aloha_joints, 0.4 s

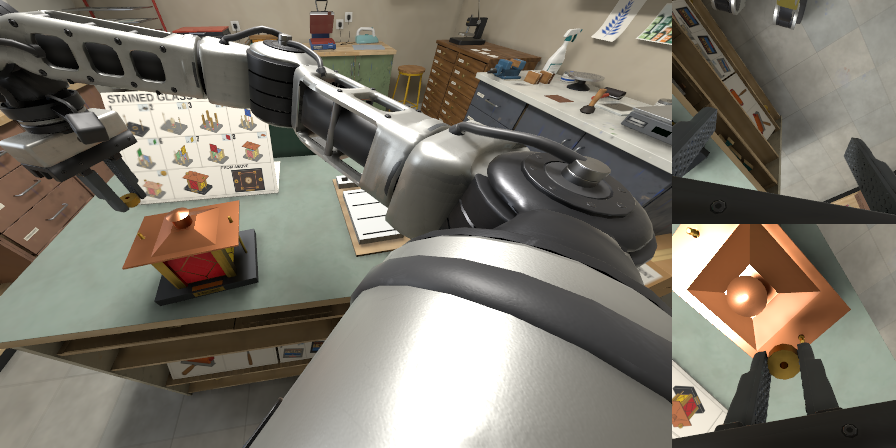R joints 96 16 -82 65 -89 102 -152, 537 -84 217, -1 0 -100, -37 93 0, 24. L joints 136 49 -94 135 -47 91 -95, 237 149 300, 0 0 -100, 0 100 0, 110. Torso joints 465. Base. Head -53 47. Camera 88 -64 458, 41 -55 -73, -80 -60 0
[2.377, 0.856, -1.641, 2.348, -0.818, 1.591, -1.658, 1.00, 1.668, 0.279, -1.424, 1.131, -1.551, 1.774, -2.658, 0.22, 0.465, 0.000, 0.000, 0.000, -0.924, 0.815]

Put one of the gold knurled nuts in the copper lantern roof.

[2.377, 0.857, -1.641, 2.349, -0.818, 1.590, -1.658, 1.00, 1.594, 0.208, -1.463, 1.069, -1.607, 1.679, -2.741, 0.00, 0.465, 0.000, 0.000, 0.000, -0.922, 0.814]
